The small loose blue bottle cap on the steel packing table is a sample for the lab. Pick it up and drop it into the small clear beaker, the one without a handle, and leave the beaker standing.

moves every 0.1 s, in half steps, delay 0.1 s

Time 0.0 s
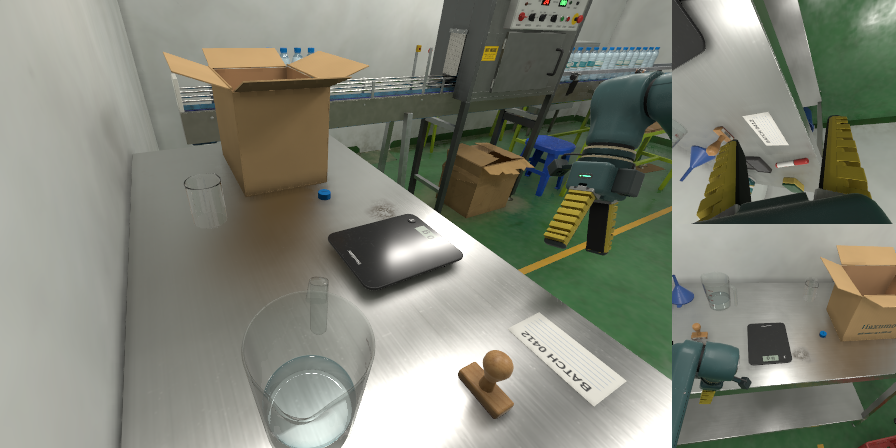C534 R599579347483589457590532531092e681552370

hold
B504500500
B513500500
B526500500
B539500500
B549500500
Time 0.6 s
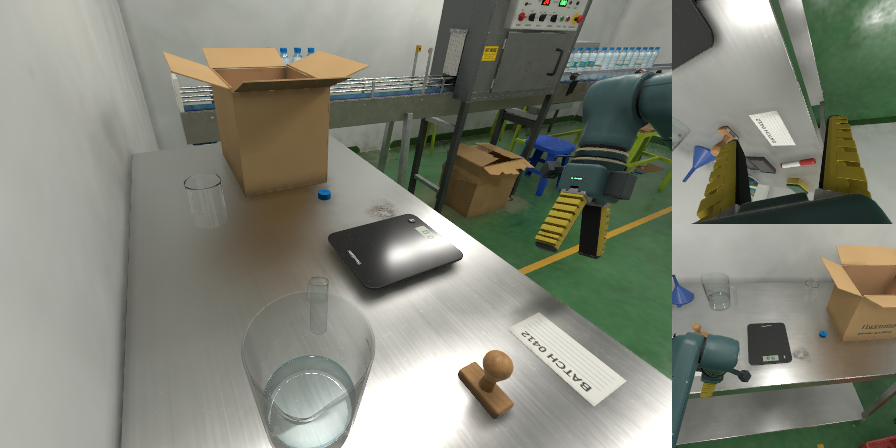C534 R593579344482589457590532530092e676552368

B556500500
B560500500
B562500500
B561500500
B556500500
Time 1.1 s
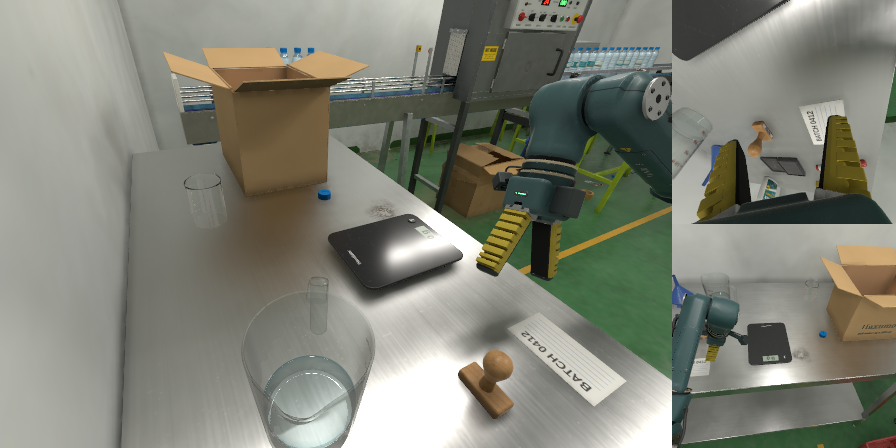C534 R561579328482589457590532530092e643552351

B549500500
B539500500
B528500500
B515500500
hold
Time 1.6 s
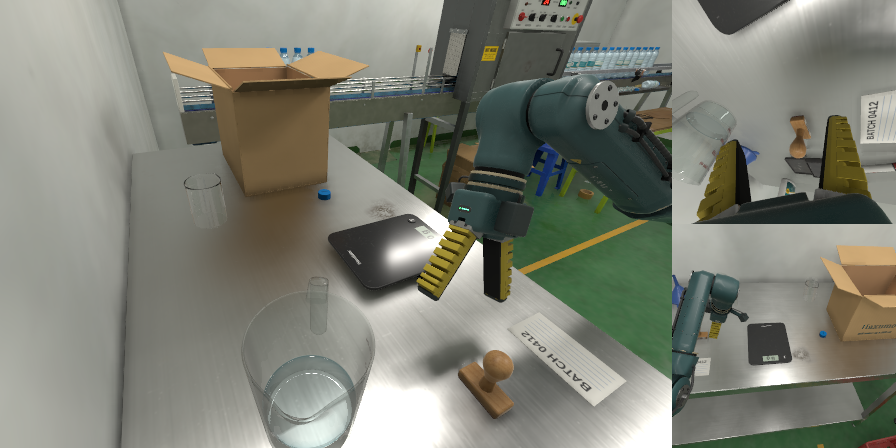C534 R543579319483589457590532531092e625552342

hold
hold
hold
hold
hold
R488502525503498506463
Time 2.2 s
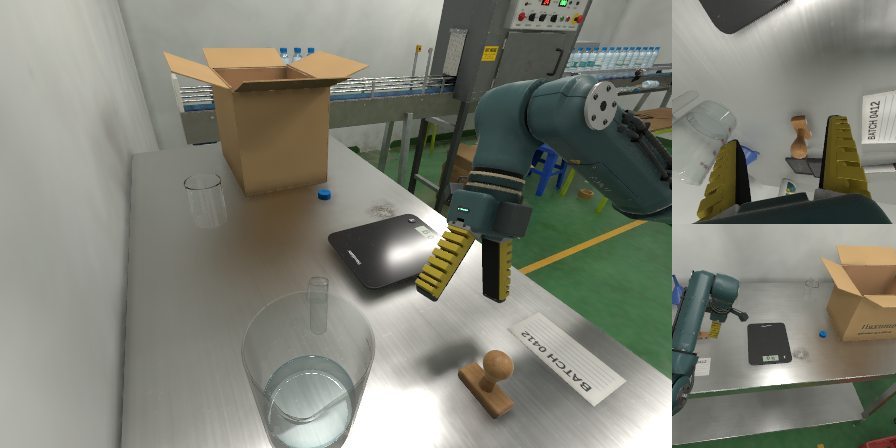C534 R544579319483589457590532531092e626552342

R474506554507494516500
R463508578512492520500
R456510590515490522500
R452508597519490524500
R453508600521490523500
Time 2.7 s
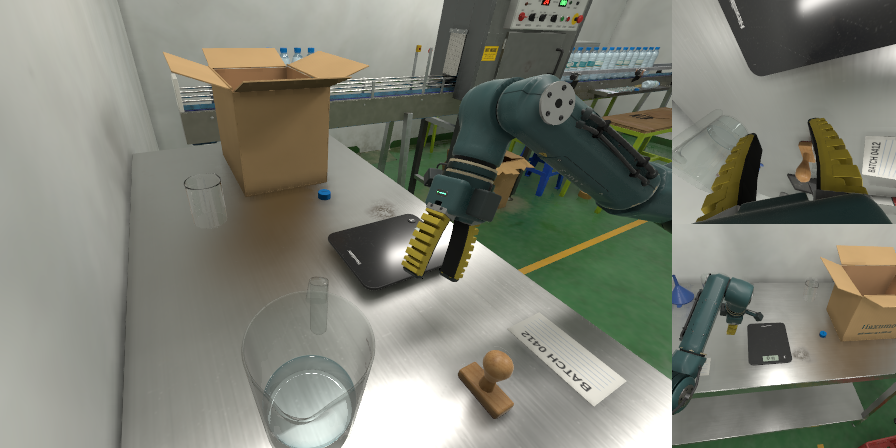C534 R536581335473589463582541539057e623553343

R453506600522490522500
R453506600525490521500
R456508599527490517500
R456508599528490516500
R453506600531490515500
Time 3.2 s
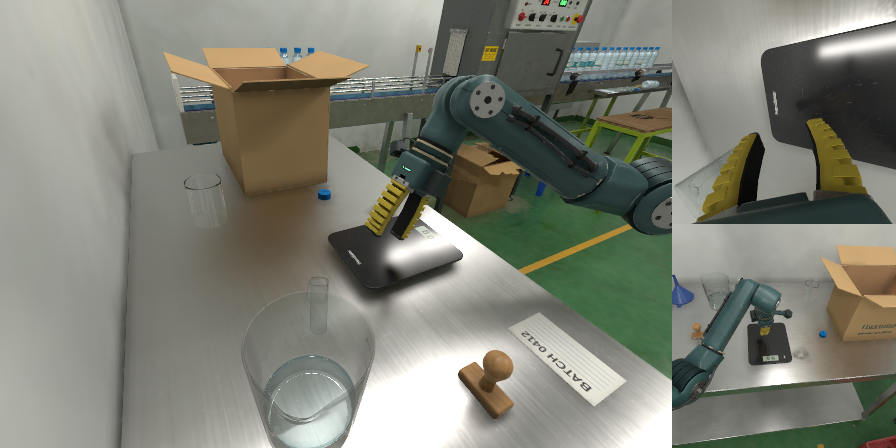C534 R524583362459588478569546556056e614554347

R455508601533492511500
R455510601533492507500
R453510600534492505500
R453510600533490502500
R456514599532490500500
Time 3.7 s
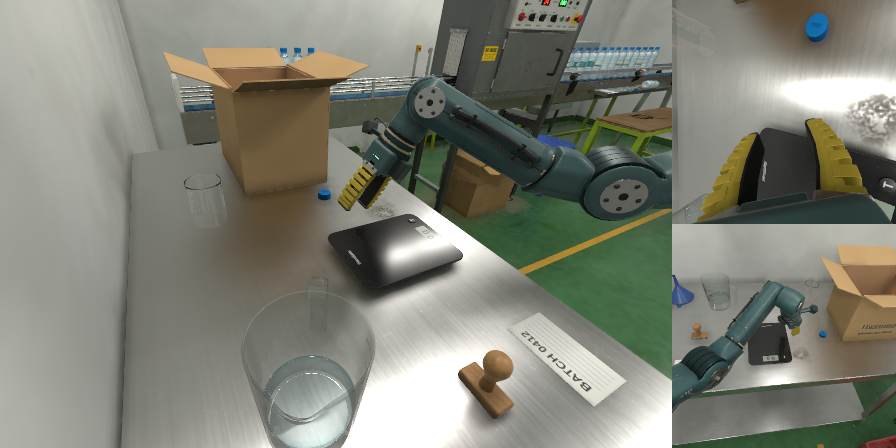C534 R510586392453588501558531575056e599552356

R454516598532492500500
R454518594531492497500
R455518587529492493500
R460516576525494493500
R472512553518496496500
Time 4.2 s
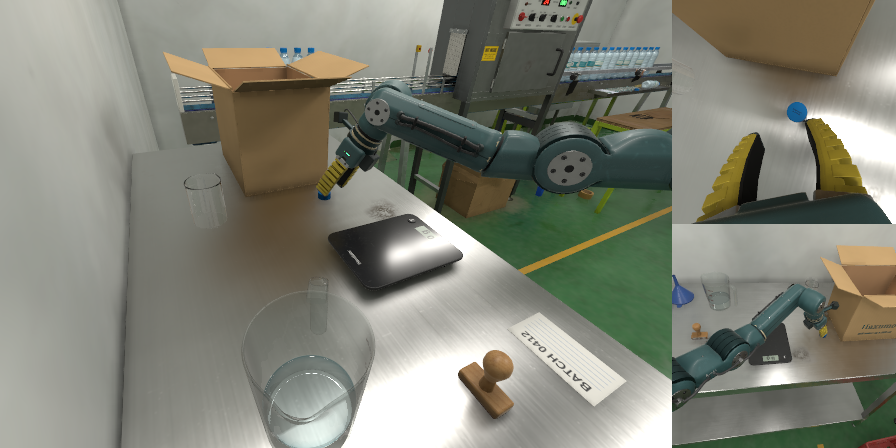C534 R500590416455587518552509585056e587546363

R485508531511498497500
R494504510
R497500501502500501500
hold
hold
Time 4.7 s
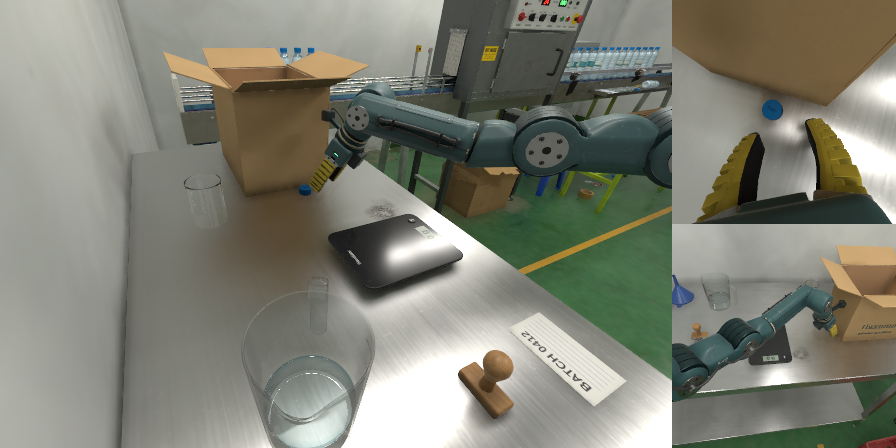C534 R496592424457587525550500586056e582543367

R490498497503504506500
R485498494508510511500
R479496497509514512500
R469490506508514514500
R472490509508510511500
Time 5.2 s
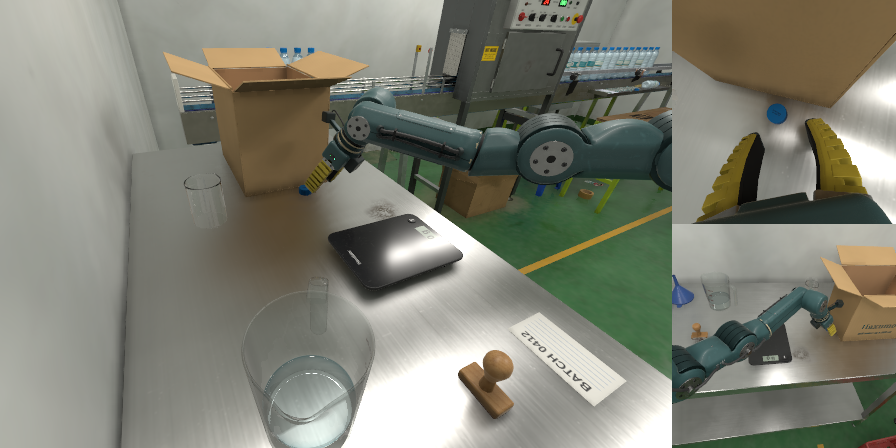C534 R493592423453583531556500583056e582545364

R485496506505506507500
hold
R498500499
hold
hold
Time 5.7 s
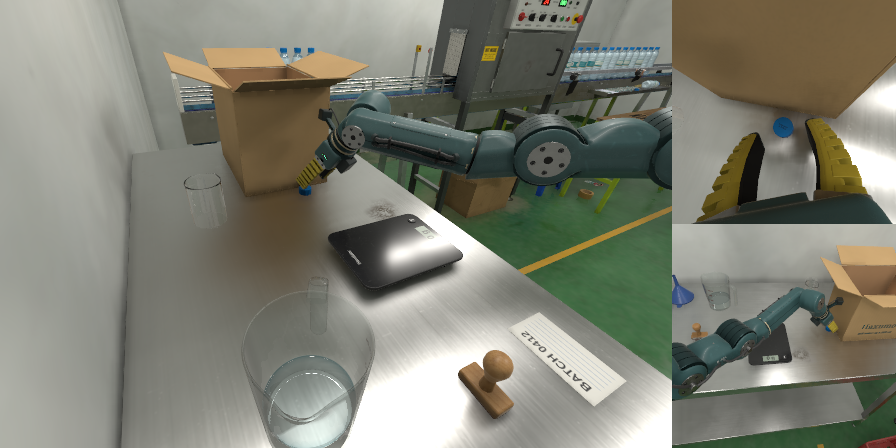C534 R489591425450579537560500580056e581545364

hold
R501500503
R503500504 B501500500
R507500504 B503500500
R510500503 B504500500
R509500505 B505500500
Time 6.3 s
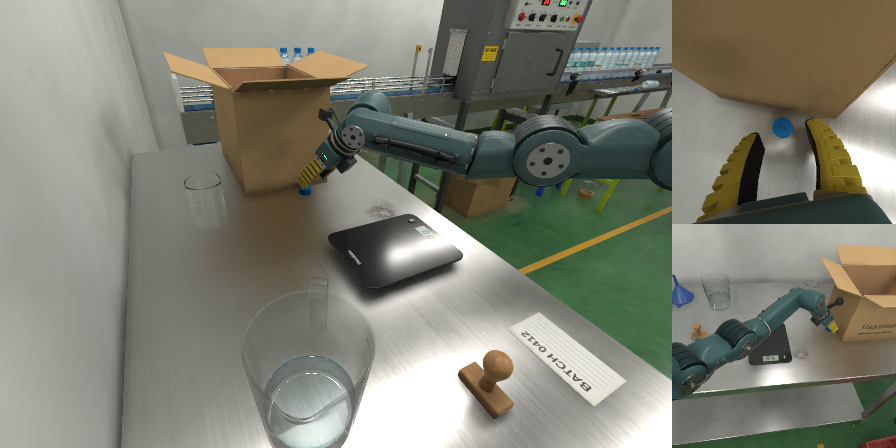C534 R489591425450579537560500580056e581545364

R510500506 B506500500
R512502507 B508500500
R516500509 B509500500
R517500510 B509500500
R517500510 B510500500
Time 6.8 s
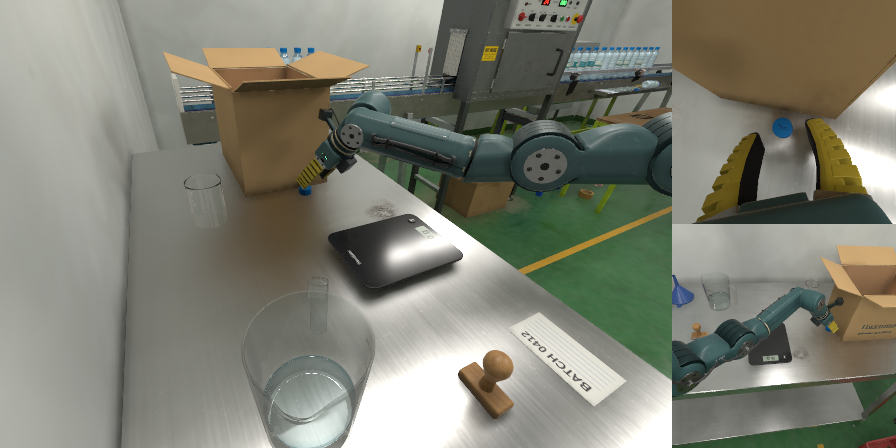C534 R489590425450578537560500580056e580547362

R520502509 B511500500
R521498512 B512500500
R524500514 B513500500
R524500511 B514500500
R524500511 B515500500
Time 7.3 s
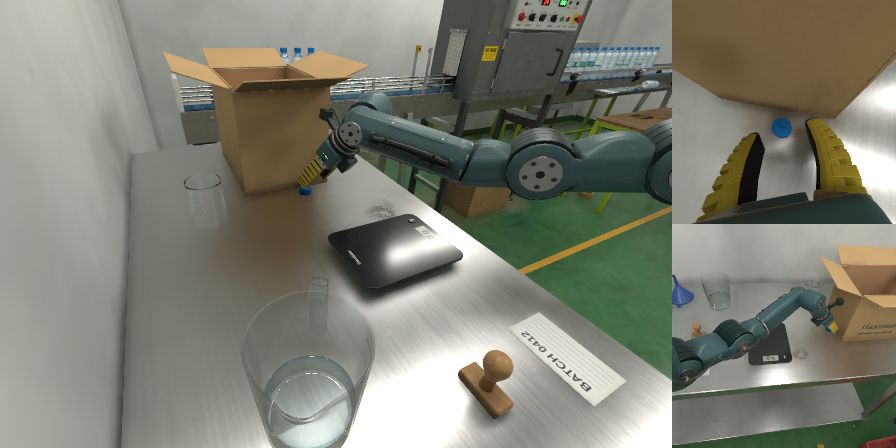C534 R489590425450579537560500580056e578550359

R526500515 B515500500
R528500516 B515500500
R529502514 B516500500
R528500516 B516500500
R528500516 B517500500
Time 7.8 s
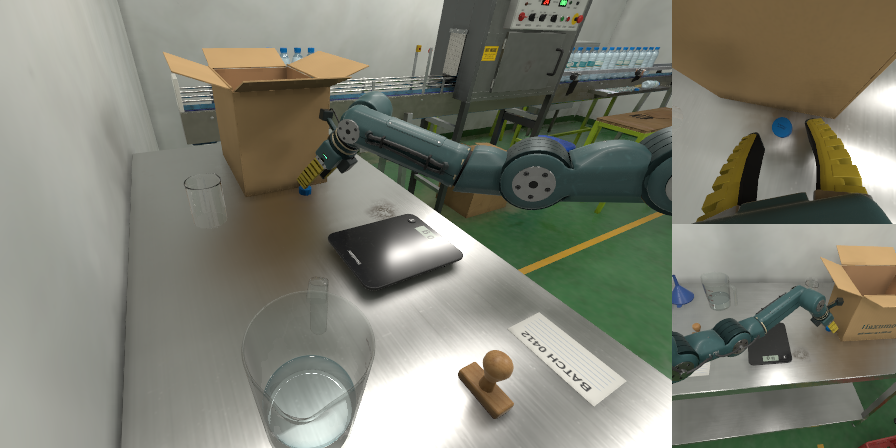C534 R489591425450579537560500580056e576552357

R531500515 B517500500
R529500514 B517500500
R530500517 B516500500
R530500517 B516501500
R531502515 B517501500
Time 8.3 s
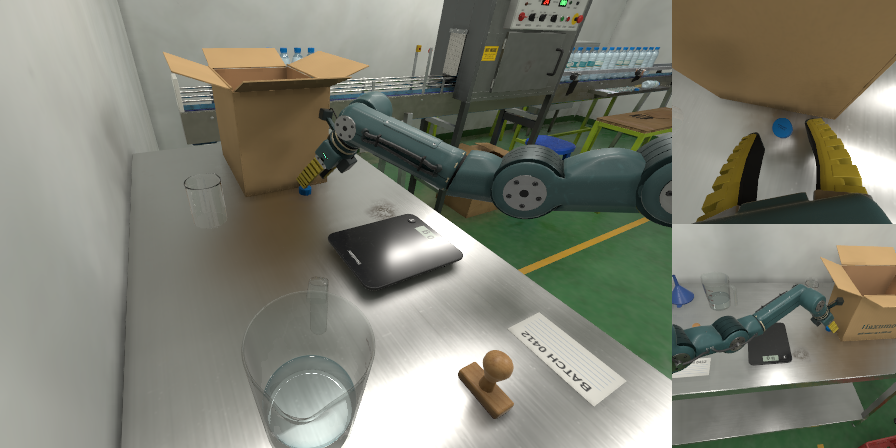C534 R489590425450578537560500580056e572554352

R529502514 B517499500
R527498517 B516499500
R528498516 B515501500
R528502511 B515501500
R524500514 B515500500
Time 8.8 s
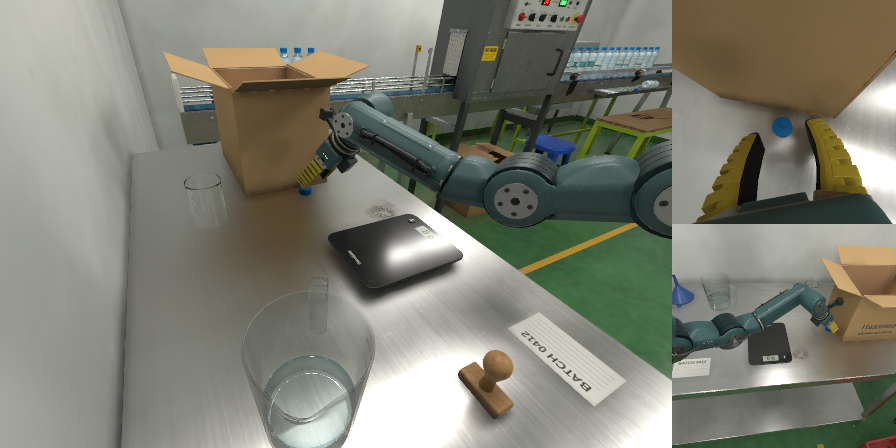C534 R489591425450579537560500580056e568555349

R523498515 B514499500
R524502511 B513500500
R524502511 B513501500
R520500509 B512500500
R516498512 B511499500
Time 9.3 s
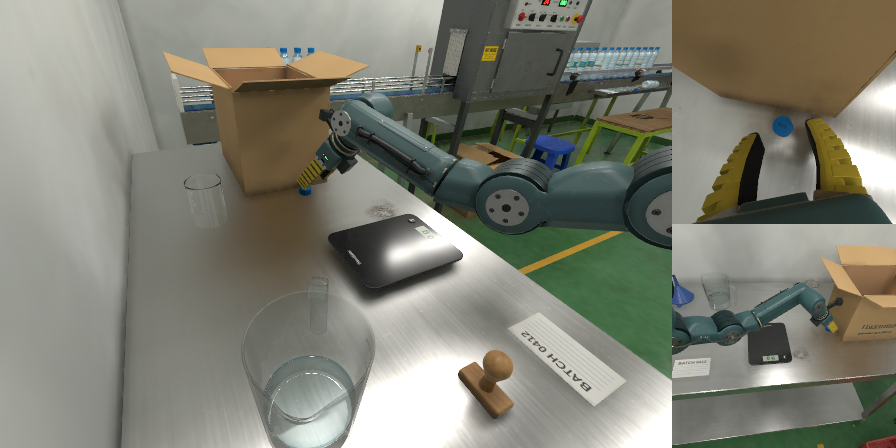C534 R489591425450578537560500580056e565556346

R517500510 B509500500
R517502507 B509501500
R515502506 B508500500
R511498509 B507499500
R510498506 B505500500
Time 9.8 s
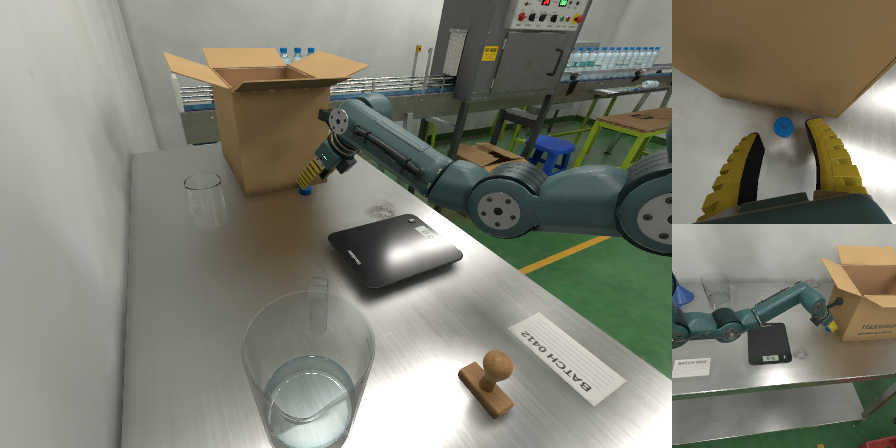C534 R489590425450578537560500580056e562557344

R508502502 B504501500
R506502501 B503500500
B502499500
R501498503
hold
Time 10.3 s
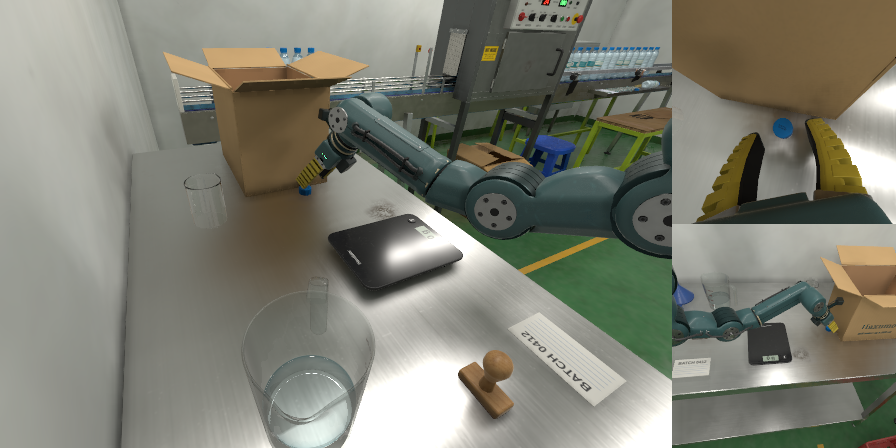C534 R489590425450579537560500580056e561557344

hold
R500500500
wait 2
R496502503498510499500
R492506507497522496500
R487508507497528496500
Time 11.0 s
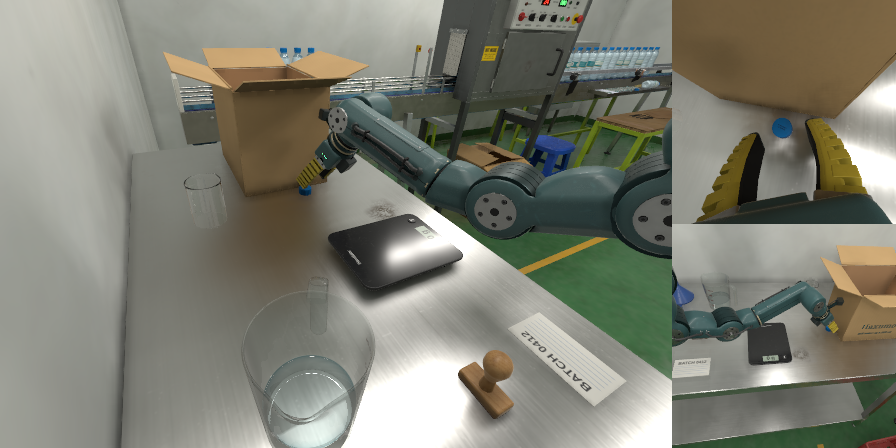C534 R489591425452579538562500578056e561557344

R487508507497530496500
R489508508497532496500
R488508509497532498500
R488514509497530498500
R488518509497524496500
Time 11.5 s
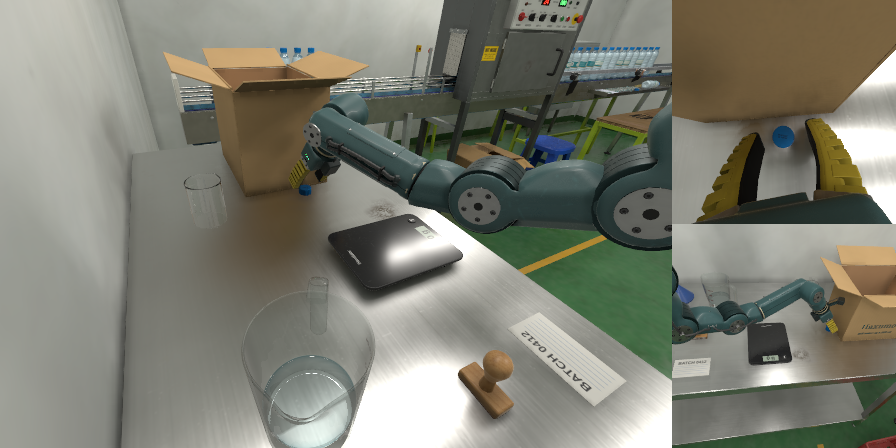C534 R485593427466582547582500557056e554555345

R491522509499514497500
R496522507500506500460
R500516504500502500460
R499506502500500500460
R497500501500500500460
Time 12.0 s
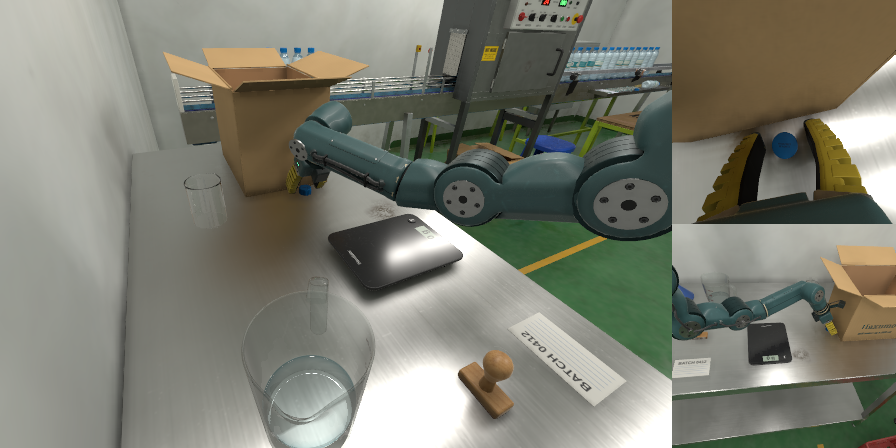C534 R483598430474583550588500547042e550554347

R500502500500500500464
hold
hold
hold
hold
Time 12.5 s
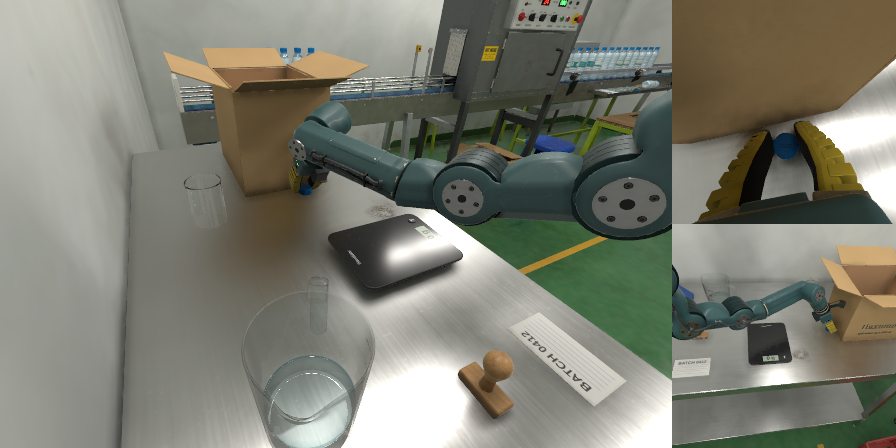C534 R483598430474583550588500547028e550553347

R497482485
R492460466500496500500
R474450440500492500500
R459454422500488500500
R447458415501486498500
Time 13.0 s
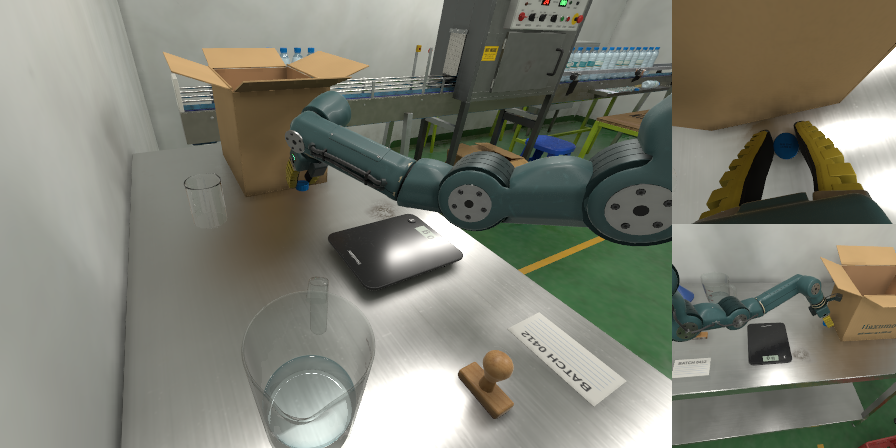C534 R481591422472583549587500549028e550554343

R440462416501484498500
R433460419500482500500
R431458422498482499500
R428456428497482498500
R424452435497482498500
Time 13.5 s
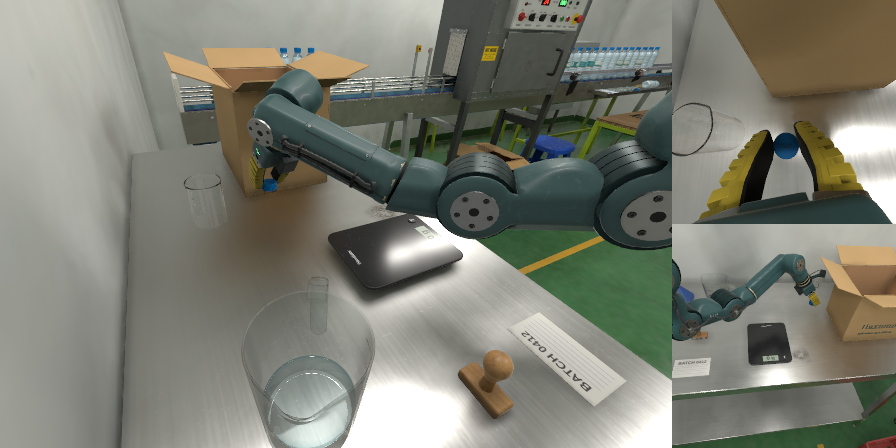C534 R462579398465583544578499563028e543549335

R423446445497482498500
R424442460496484500500
R438450479496488500500
R456462493496490500500
R478480502
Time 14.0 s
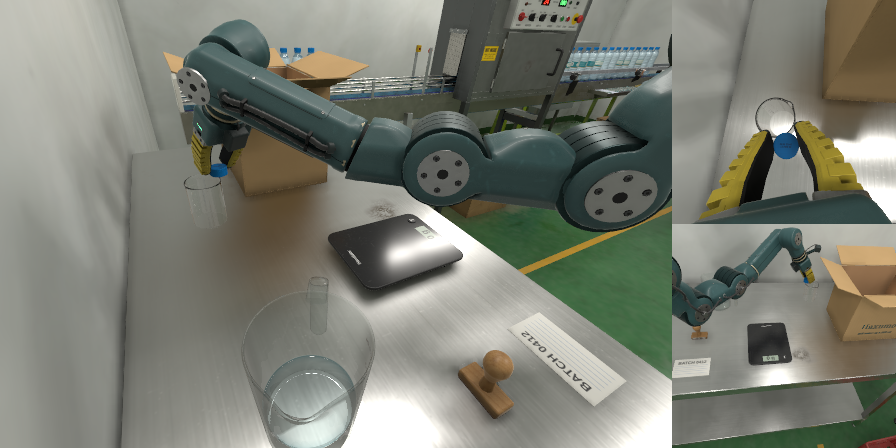C534 R444566387461584537569500573028e531537334

hold
hold
R500500500
R497500501
R488510509
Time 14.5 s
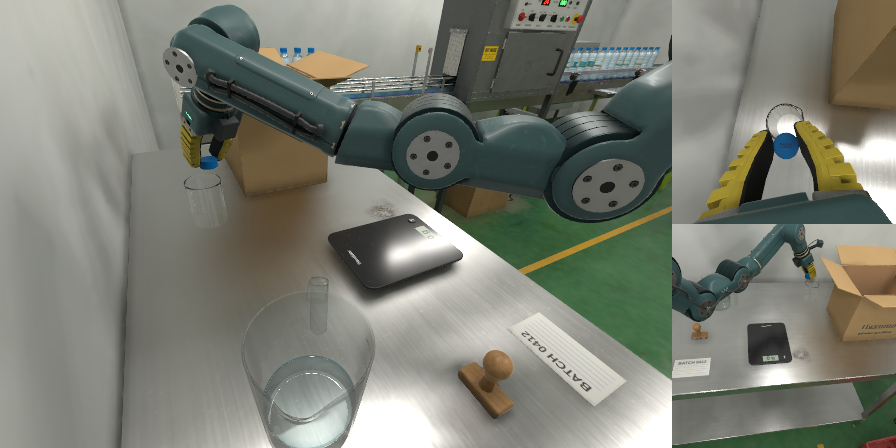C534 R441563387460585535567500574028e529534335

R475522520
R468532528
R469538526
R480536519
R490526510502500501522
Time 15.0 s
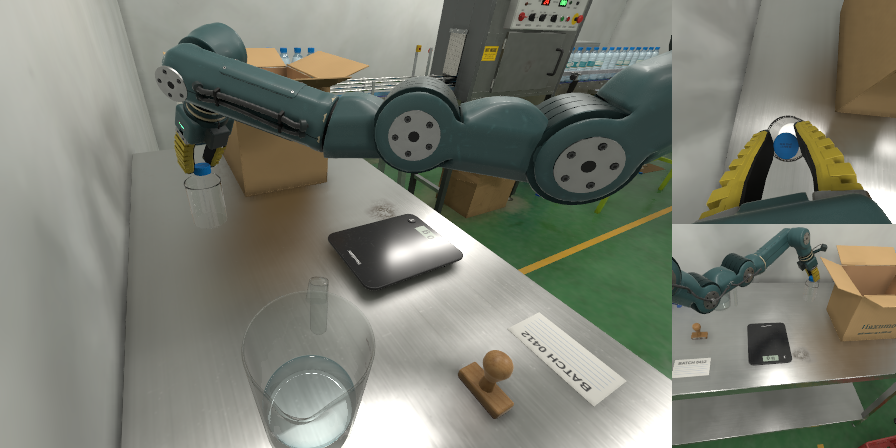C534 R434571393461585535567500574028e523529339

R495516504
R497508501500500500500
hold
hold
hold
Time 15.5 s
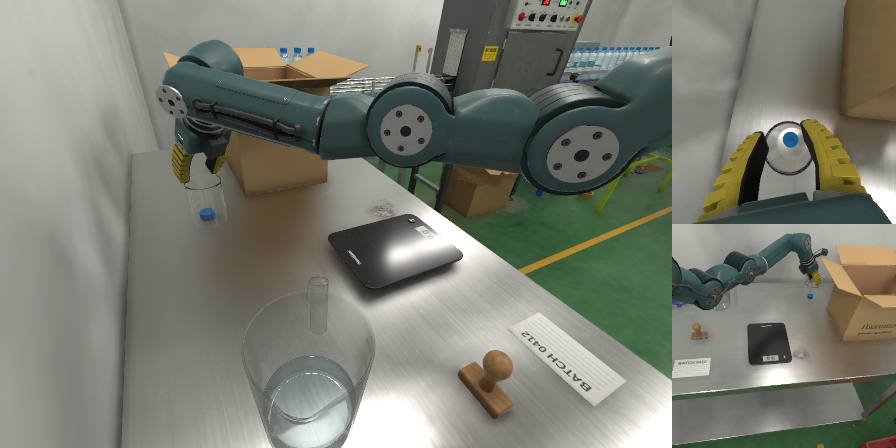C534 R434574394461585535567500574046e522529339

hold
hold
R512478491500500500540
R525458480500500500540
R538450464500500500540
R551452455500500500534
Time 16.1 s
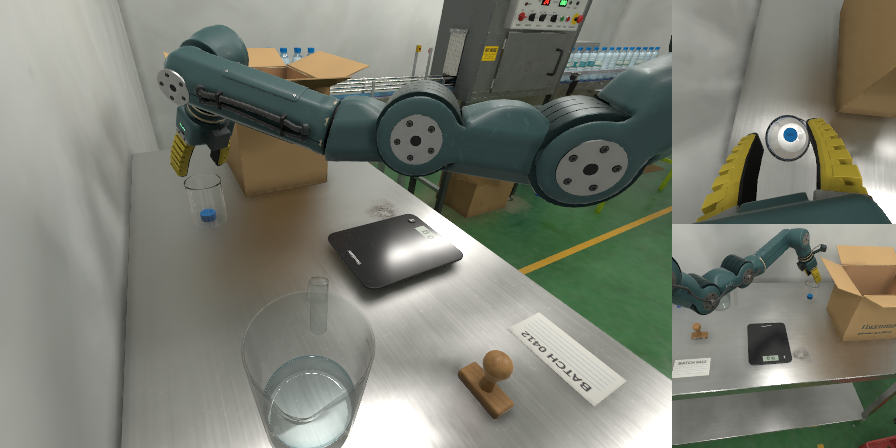C534 R438567390460585536567500574071e527533336

R550462457
R537476466
R519486483
hold
R503500499
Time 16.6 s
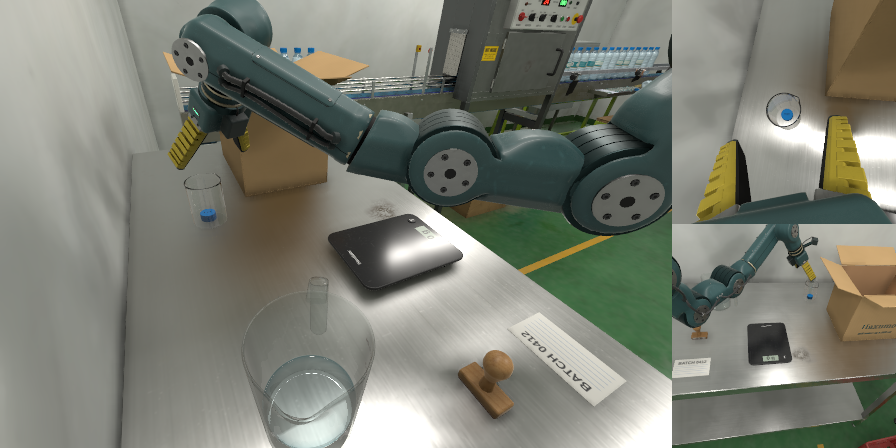C534 R446560382460584536567501574092e533537332

hold
hold
hold
hold
hold
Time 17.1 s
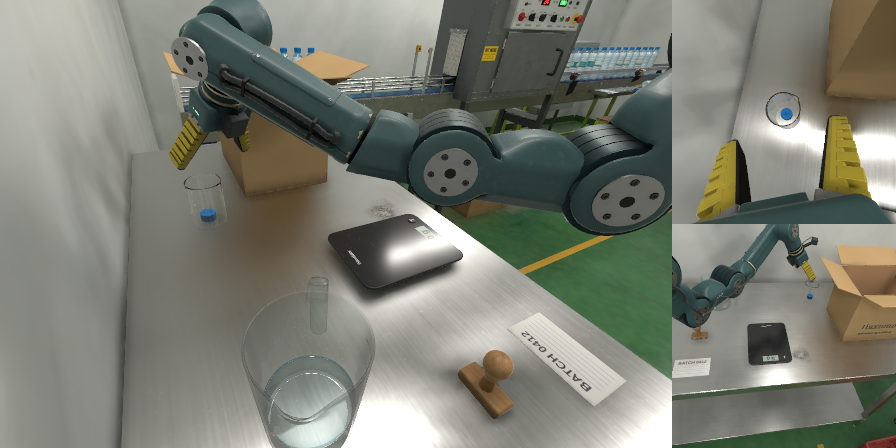C534 R447560382460585535567500574092e533537332

hold
hold
hold
hold
hold
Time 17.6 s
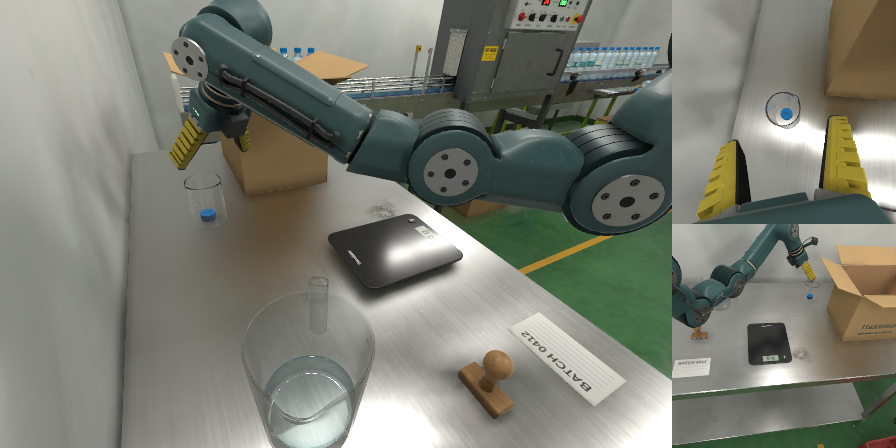C534 R447560382460585535567500574092e533537332

done
